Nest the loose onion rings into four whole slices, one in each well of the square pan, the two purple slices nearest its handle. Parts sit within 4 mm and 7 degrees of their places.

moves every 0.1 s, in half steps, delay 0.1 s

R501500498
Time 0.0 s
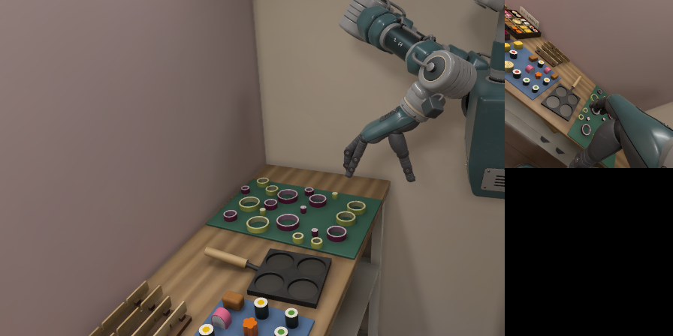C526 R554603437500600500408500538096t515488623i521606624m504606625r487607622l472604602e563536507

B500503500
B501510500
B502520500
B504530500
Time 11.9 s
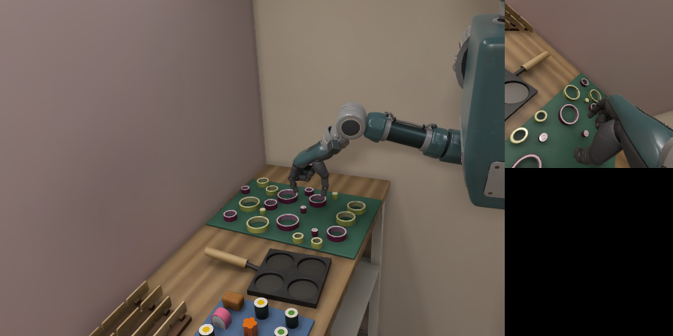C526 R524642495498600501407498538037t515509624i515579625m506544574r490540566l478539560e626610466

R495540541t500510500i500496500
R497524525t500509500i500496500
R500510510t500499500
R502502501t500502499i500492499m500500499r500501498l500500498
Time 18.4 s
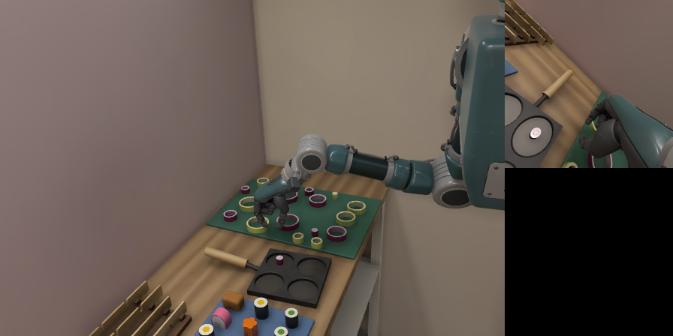C526 R497651476499600501405498531012t515528624i515565625m506544574r490541566l478539559e602621457

R484502604502490501500
R486504598502490501500
R488508585500492500500
R492508566500494500500
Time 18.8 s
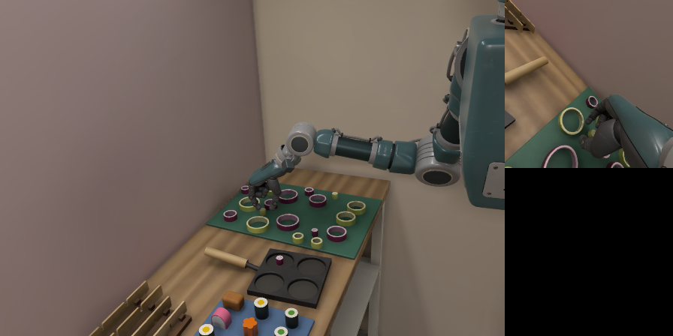C526 R494652499498600501403498523012t515528624i515565625m506544574r490541566l478539559e598614470

R494506543502496501500
R498502523
R500502507
hold
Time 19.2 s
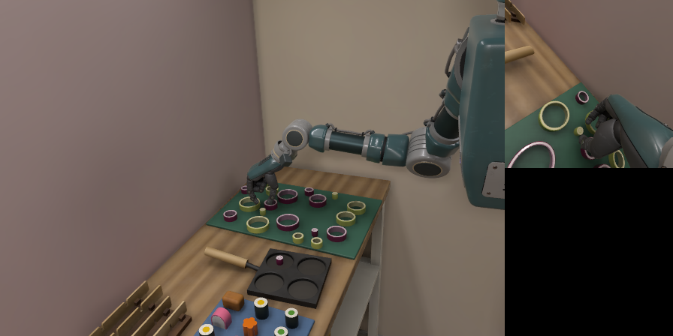C526 R493654508498600501402498521012t515528624i515565625m506544574r490541566l478539559e595611474

hold
hold
R501512496
R499526494
R499528494
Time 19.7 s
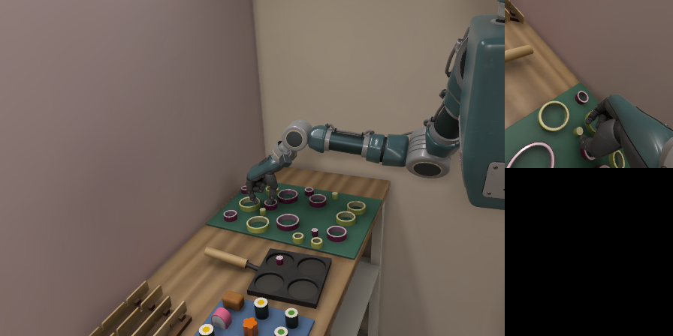C526 R493655508498600501402498521012t515528624i515565625m506544574r490541566l478539559e594611474

R500520497t500502500i500497500
R501514498t500504500i500495500
R501508496i500495500
R501504496t500504500i500494500
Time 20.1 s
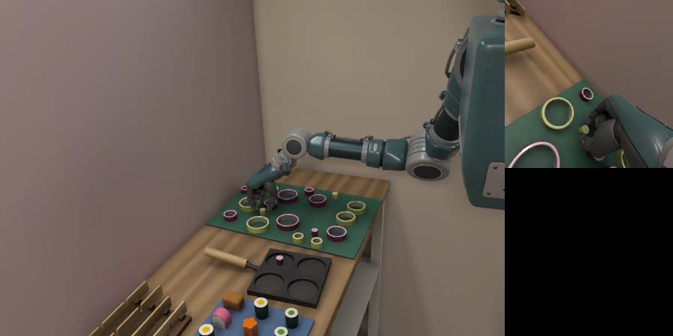C526 R492660508498600501402498521009t515529624i515563626m506544574r490541566l478539559e594612473

Rt500499500i500498500
Rt500501500i500497499m500500499r500500499l501500499
Rt501502499m500500498r500500498
R501498498t501505499i501496499m500500497l501500498
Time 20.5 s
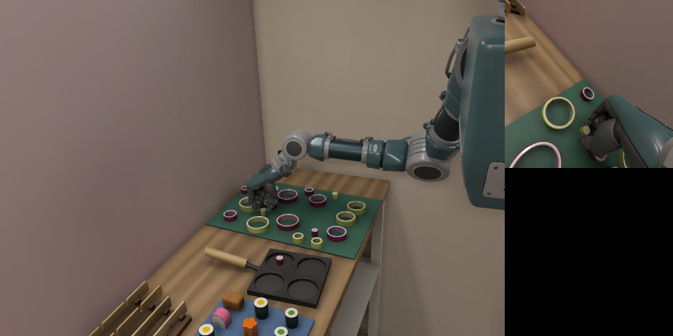C526 R492661507498600501402498521007t515530624i515560626m506544574r490541566l478539559e594612473

R501490498r500500498
R501480498
R503468492t500503500m500500499
R506460485r500500499l500501499
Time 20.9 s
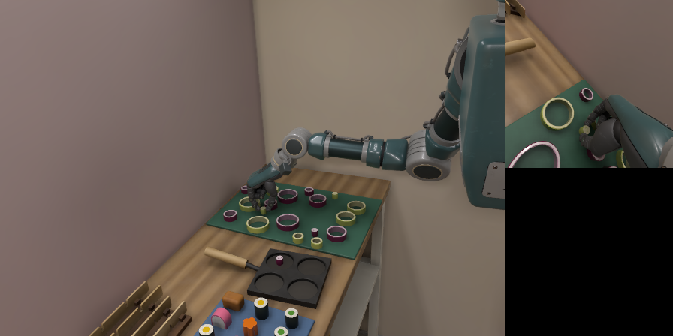C526 R492659507498600501402498521006t515531624i516560626m507544571r490540563l479539557e594612473

R514458466500502500500
R525462444500504500500
R534472421500506500500
R540484406500508500500e545524458
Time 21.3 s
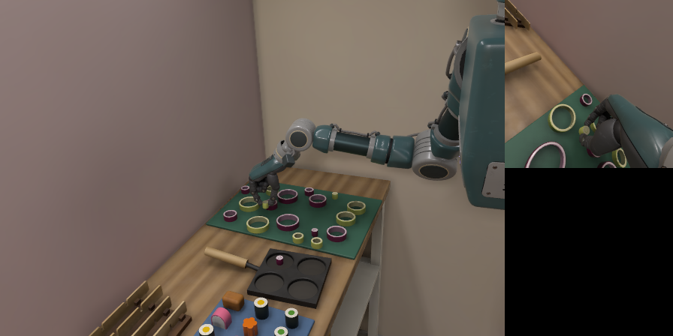C526 R495651500498600501403498522006t515530625i516559626m507544571r490540563l479540556e599612472

R542492400500508500500e545526448
R542496400500508500500
R542498400501508498500
R543502398500508497500
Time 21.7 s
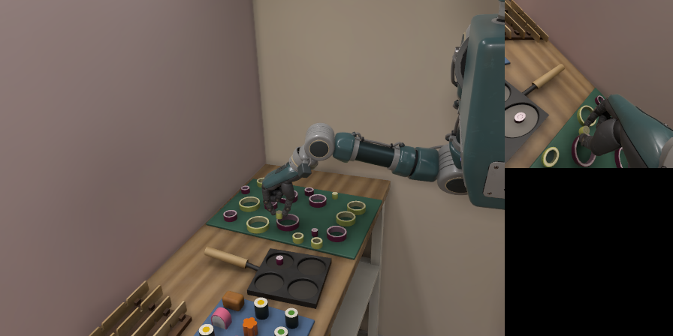C526 R504648480497600501404497528006t515530625i516559626m507544571r490540563l479540556e609618462

R543506398498508499500
R542508400500508500500
R539510412500506500500
R532510425500506500500
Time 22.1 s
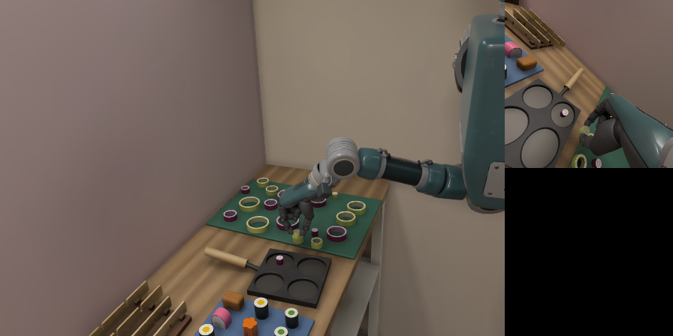C526 R513649458498600501406497534006t515531625i516559626m507544571r490540563l479540556e618622447

R522508445t501504499i500497499
R514506463
R507504483
R502502494
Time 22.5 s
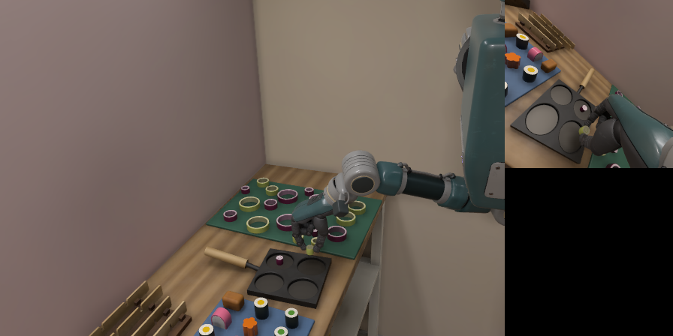C526 R519651446498600501407497537006t515531625i516560626m507544571r490540563l479540556e623622438

hold
hold
R500524497
R500546497500502500500
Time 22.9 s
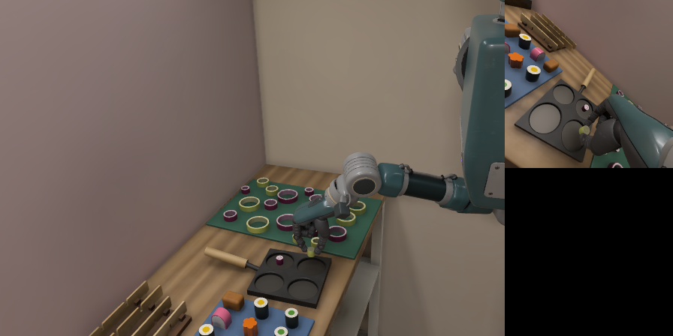C526 R519651445498600501407497537006t515531625i516560626m507544571r490540563l479540556e624622437

R501544498
R501530498t500503499i500498499
R500520500t500501500i500499500
R498510499t500499500i500501500
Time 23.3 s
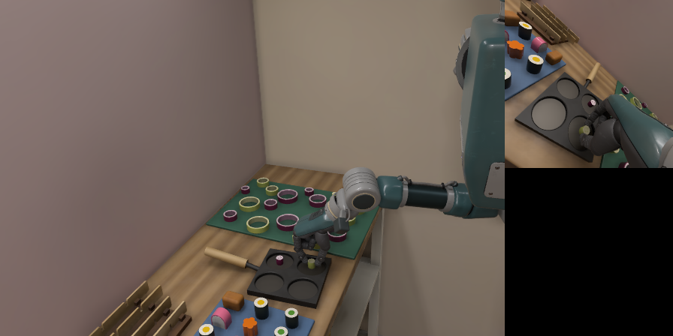C526 R519660445498600501407498538006t515531624i516560626m507544571r490540563l479540556e625622435

Rt500498500i500501500
R500500497t500498500i500502500
Rt500497500i499503500
Rt500497500i499505500
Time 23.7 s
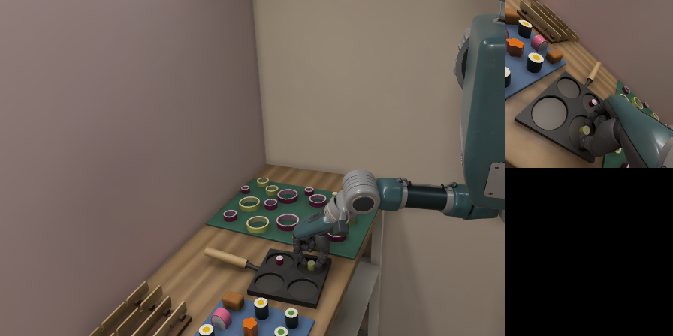C526 R519661445498600501407497538009t515529625i516561626m507544571r490540563l479540556e625622435

Rt500499500m500500502r500500502l500500502
R501498498i500503500
R501490498
R501480498m500500502r500500502
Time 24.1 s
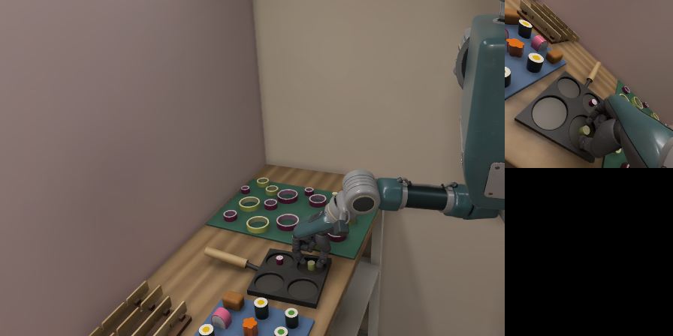C526 R519661445498600501407497538013t515527625i515566626m507544572r490540564l479540558e625622435

R500472503l500499501
R503468510
R510470527
R518476547l500500501
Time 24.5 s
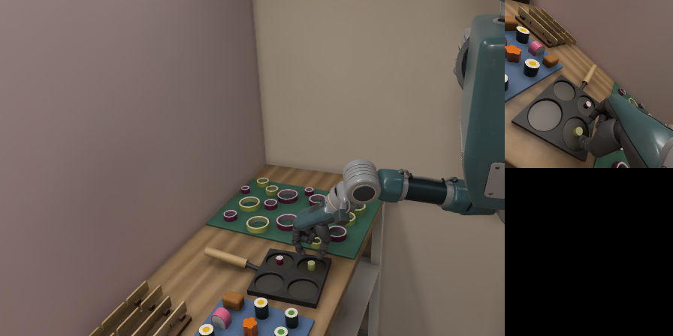C526 R520655447498600501407497538013t515527625i515566626m507544574r490540566l479539559e625622437

R525484567
R531488584
R532492589
R532492589
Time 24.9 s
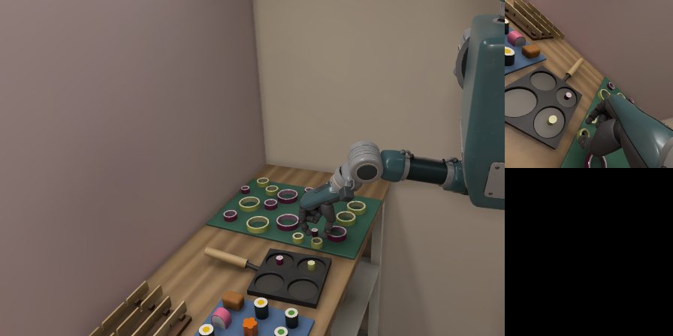C526 R526652463498600501407498538013t515527625i515566626m507544574r490540566l478539560e630617447

R532494589
R533496588
R533498588
R532500589
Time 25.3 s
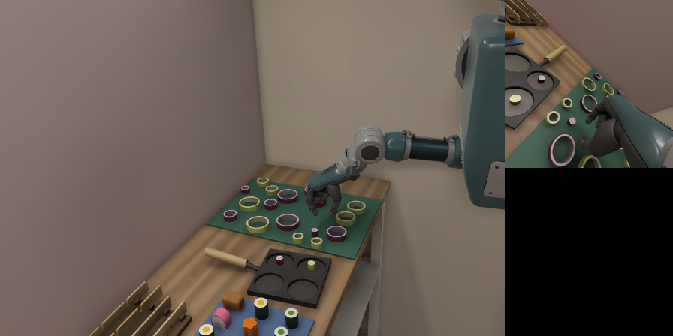C526 R533651483498600501407498538013t515527625i515566626m507544574r490540566l478539560e637609458

R532502589
R532502589
R533504588
R531506587
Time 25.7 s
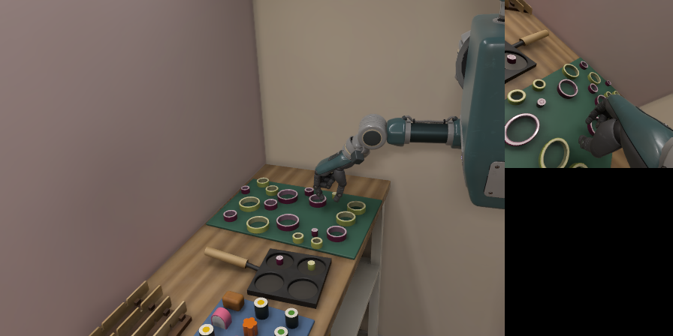C526 R540651503498600501408498538013t515527625i515566626m507544574r490540566l478539560e641600468

R528506577500498500500
R524506566
R518504547
R512504528
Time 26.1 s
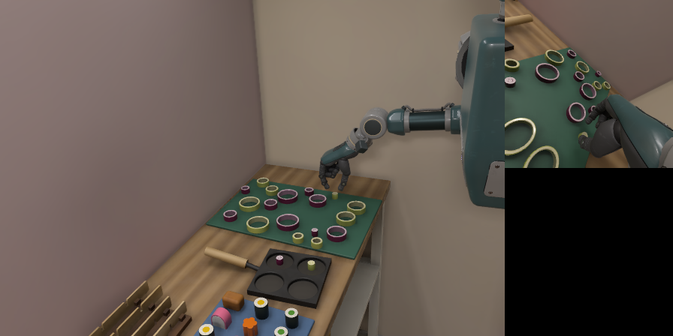C526 R546653520498600500407498537013t515527625i515566626m507544574r490540566l478539560e642592475

R505502511
hold
hold
R501506496
R501514496
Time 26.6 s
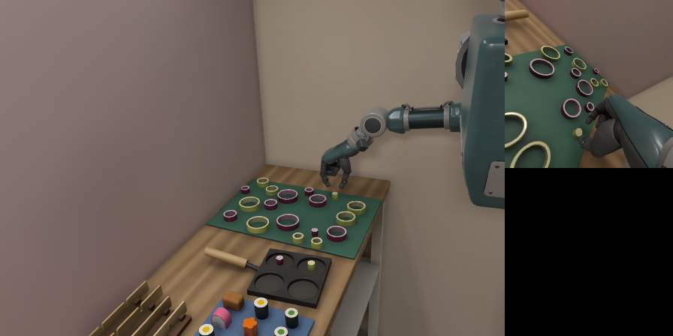C526 R547654523498600501407498537013t515527625i515566626m507544574r490540566l478539560e642591476

R502520497
R501520496
R500520497
R501518498t500504500i500496500
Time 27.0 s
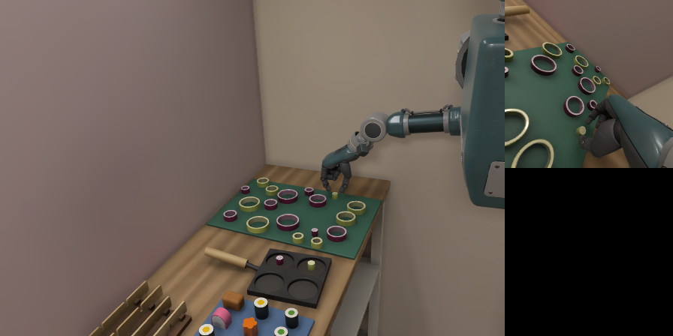C526 R547658522498600501407498537013t515527625i515566626m507544574r490540566l478539560e641592475

R501514498t500506500i500494500
R500508497i500494500
Rt500505500i501493500
Rt500502499i501497499
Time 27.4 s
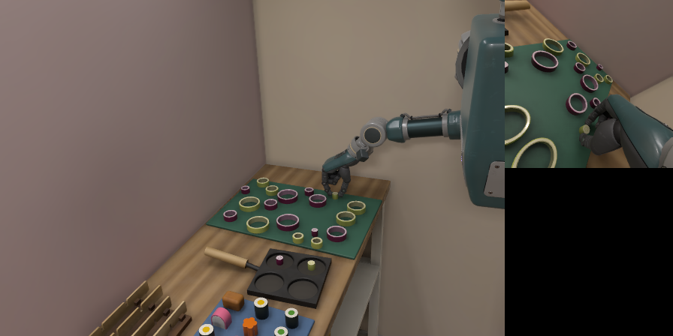C526 R547661522498600501407498537006t515532625i515562626m507544574r490540566l478539560e640594475

Rt500503499i501496499m500500499r500500499l501500498
Rm500500498r500500498
R500498497i500497499m500500497r500500497l500500497
R500490497
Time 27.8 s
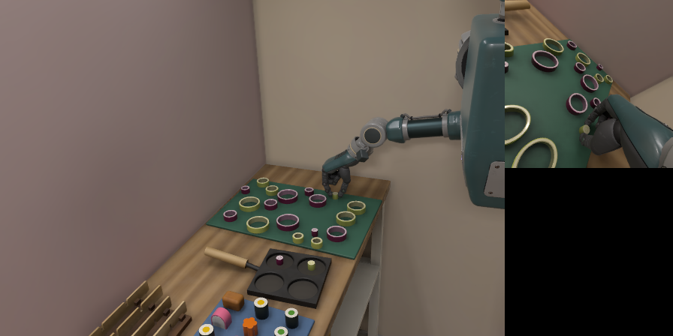C526 R547661522498600501407498537006t515532625i516561626m507544573r490540565l479539558e640594475

R500480497
R497470493
R496462485
R490460466
